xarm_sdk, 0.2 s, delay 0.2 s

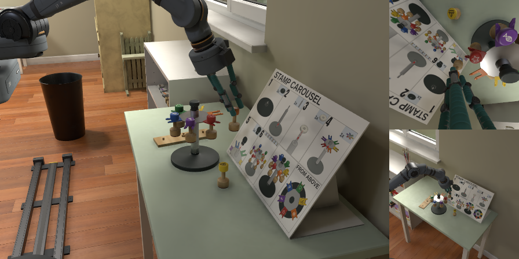R 763 -180 176, 42 -2 -91, -91 1 -42, 26. Camera 406 -1123 570, 23 88 -42, 97 -25 -1
arm.set_servo_cartesian([763.4, -179.9, 176.5, -155.1, -0.6, -91.0])
arm.set_gripper_position(170)

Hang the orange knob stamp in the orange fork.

arm.set_servo_cartesian([763.5, -133.3, 176.3, -155.2, -0.1, -86.3])
arm.set_gripper_position(131)
